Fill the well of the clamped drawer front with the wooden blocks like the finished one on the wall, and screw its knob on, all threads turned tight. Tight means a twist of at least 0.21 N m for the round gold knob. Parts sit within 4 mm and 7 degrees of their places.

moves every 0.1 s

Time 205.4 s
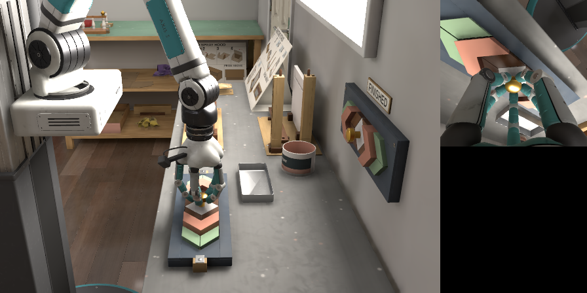C524 R490639496500600500523500597026t500479646i519493647m512516647r488517646l480494646e445488520

R499499500500552500500i482507490
R499499500500553500500
R499499500500553500500
R499499500500552500500
R499499500500552500500
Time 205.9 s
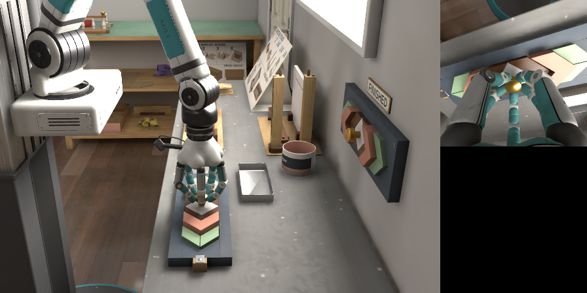C524 R490639496500600500594500535025t500479646i519493647m512516647r488517646l480494646e445488520

R499499500500553500500
R499499500500553500500
R499499500500553499500
R499499500500552499500
R499499500500552500500
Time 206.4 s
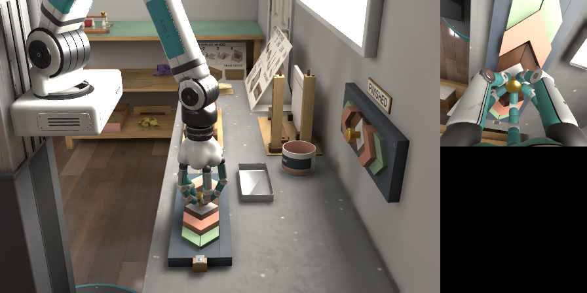C524 R490639496500600500575500434025t500479646i519493647m512516647r488517646l480494646e445488520

R499499500500553500500
R499499500500553500500r509486491l519504490
R499499500500552500500
R499499500500552500500
R499499500500553499500
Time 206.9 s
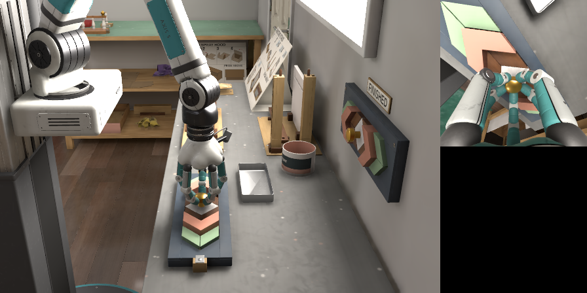C524 R490639496500600500497500400025t500479646i519493647m512516647r488517646l480494646e445488520

R499499500500553499500
R499499500500553500500
R499499500500552500500
R499499500500552500500
R499499500500553500500
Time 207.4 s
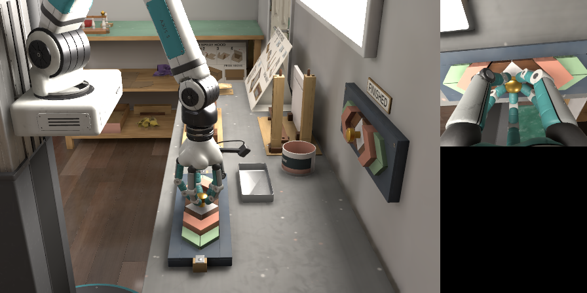C524 R490639496500600500411500455025t500479646i519493647m512516647r488517646l480494646e445488519

R499499500500553500500
R499499501500552500500
R499499501500542500500
R499499500500522500500
R499499500500507500500
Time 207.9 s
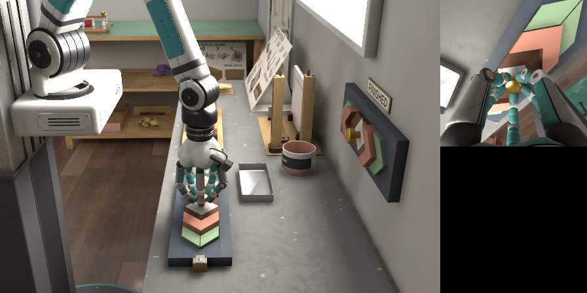C524 R490639496500600500405500531025t500479646i519493647m512516647r488517646l480494646e445488519

Rt500511495i485506492m491486492r507488493l516502492
Rt500509496i488505494m493489494r505490495l514502494
R499499500500499500500t500505498i493503497m496494497r503494497l508501497
R499499500500497500500t500501500i499500500m499499500r501499500l501500500
R499500500500496500500t500500499i500500499m500500499r500501500l500500499
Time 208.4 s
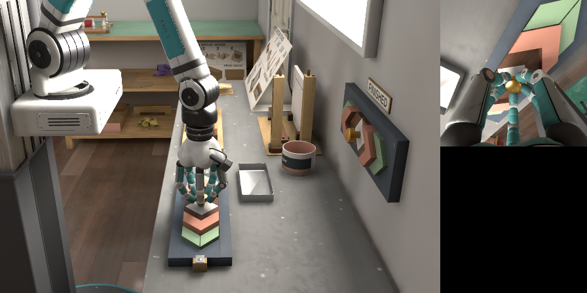C524 R490639496500600500405500530027t500478647i520493647m512517647r487517646l479493647e445488520

R499500500500495500500t500500499i500500499m500500499l500500499
R499500500500488500500t500499499i500500499m501500499r500501499l499500499
R499500500500475500500i501499500m501501500
R499499500500463500500t500496500i504498500m503503500r498504500l496499500
R499499500500454500500t500494500i506497500m504505500r497505500l494499500
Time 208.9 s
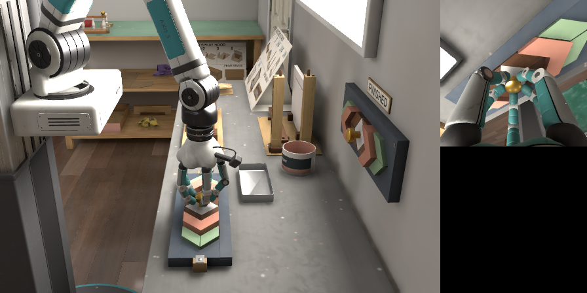C524 R490639496500600500400500503030t500477646i522493647m513519647r486519646l478493646e445488520

R499499500500450500500i505498500m503504500l496499501
R499500500500448500500t500498500i503499500r499502500l498499500
R499499500500447500500i501500500r500500501
R499499500501448500500r500500501
R500499500501448500500
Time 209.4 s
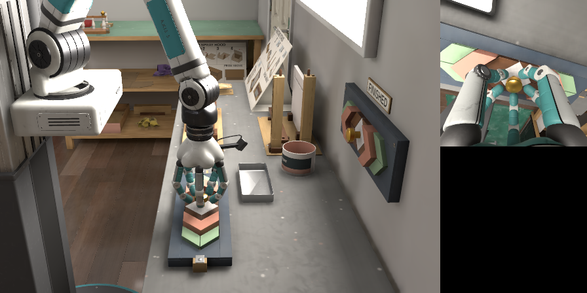C524 R490639496500600500439500420040t500472646i527491647m517523647r484523646l473491646e445488520

R500500499500448499500
R499500500500447499500
R498499500500447500500
R499499500500448500500
R500499500500448500500
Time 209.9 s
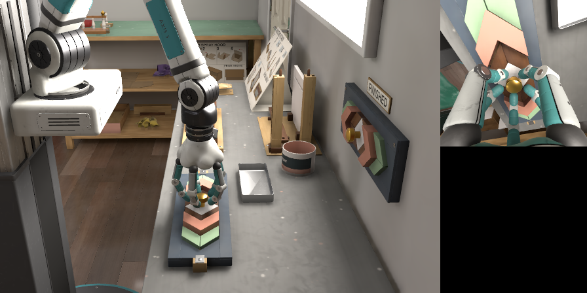C524 R490639496500600500541500409041t500472646i527491647m517523647r484523647l473491646e445488519

R499499500500447500500
R499499500500447500500
R499499500500448500500
R499499500500448500500
R499500500500448500500
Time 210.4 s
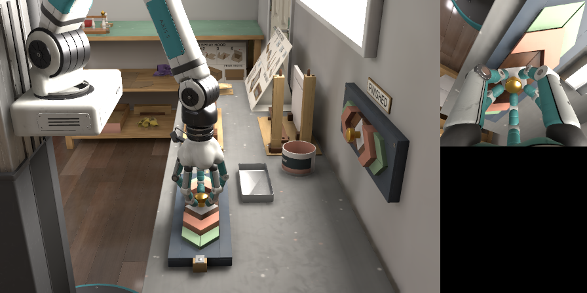C524 R490639496500600500599500483041t500472646i527491647m517523647r484523647l473491646e445488519

R499500499500448500500
R499499499500447500500
R499499500500447499500
R499499500500448499500
R499499500499448500500
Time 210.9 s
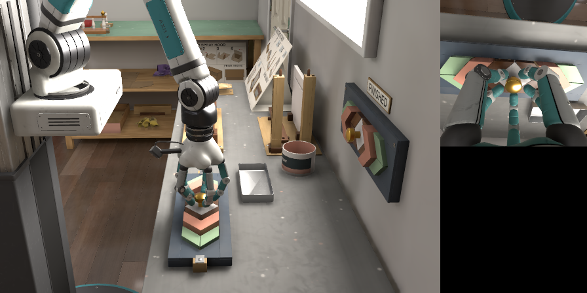C524 R490639496500600500569499573041t500472646i527491647m517523647r484523647l473491646e445488519

R499499500499447500500
R499500500500447500500
R499500500500448500500
R499499500500448500500
R499499500500448500500
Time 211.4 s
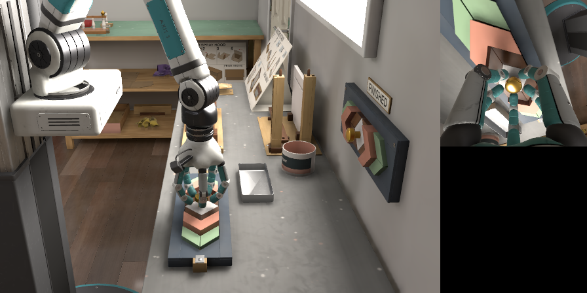C524 R490639496500600500478500597041t500472646i527491647m517523647r484523647l473491646e445488520

R499499500500448500500
R499499500500449500500
R499499500500465500500
R499499500500486500500
hold
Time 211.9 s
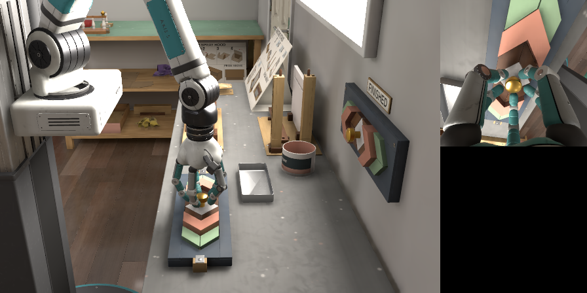C524 R490639496500600500420500560041t500472646i527491647m517523647r484523647l473491646e445488520

hold
R499500500500501499500t500502500i497501500m498497500r502497500l502501500
R500500500500503499500t500504500i495502500m497496500r503495500l504502500
R499499499500505500500i495502500m497496500
R499499499500509500500t500504501i495502500m496495500r503495500l504501501
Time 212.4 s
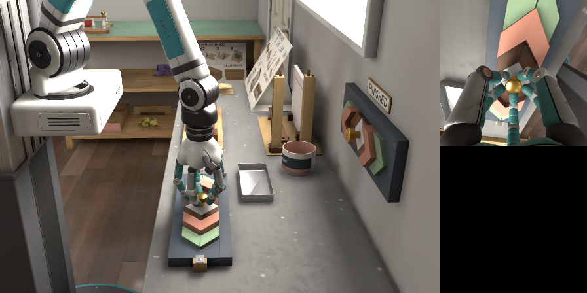C524 R490639496500600500423500564032t500475646i523493647m514519647r486519647l477493646e445488520

R499499500500520500500t500504501i495502500m496495500r503495500l505501501
R499499500500532500500t500505500i495502500m496495500r501499500l505501500
R500499500500542500500t500502499i498501499m498498499r501498499l502501499
R500500500500549500500t500506497i492503495m494493495r506492495l509503495
R500500500500552500500t500510494i485505491m490487490r510485491l515504491
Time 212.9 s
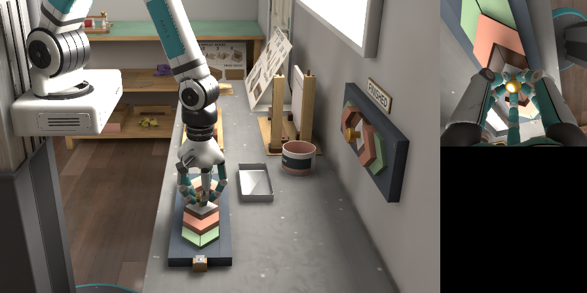C524 R490639496500600500484500599027t500478647i520493647m513516647r488518647l479494647e445488520

R499500500500552500500t500513493i481507489m487483488r512482488l519505489
R499499500500552500500m487484489r511483489
R499499499500553500500m487485489
R499499499500553500500
R499499500500553499500
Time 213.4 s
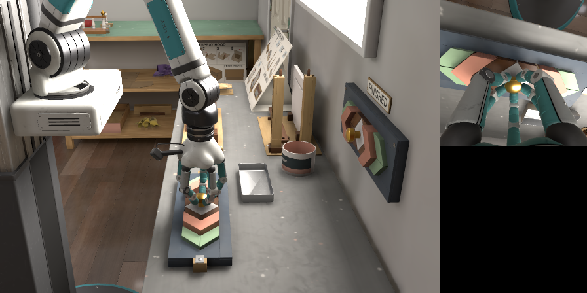C524 R490639496500600500573500568025t500479646i519493646m512516647r488517647l480494646e445488519

R499499500500553499500
R499499499500552500500
R499499499500552500500
R499499500500553500500
R499499500500553500500
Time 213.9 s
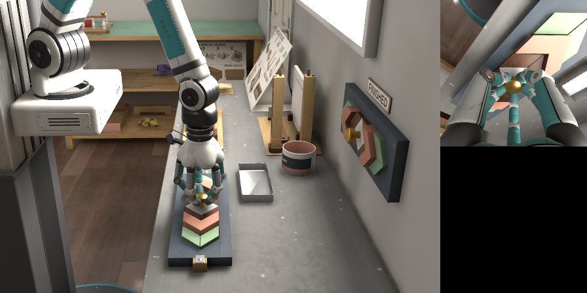C524 R490639496500600500597500477025t500479646i519493646m512516647r488517647l480494646e445488520

R499499500500552500500
R499499500500552500500
R498499500500553500500
R498499500500553500500
R498499500500552499500
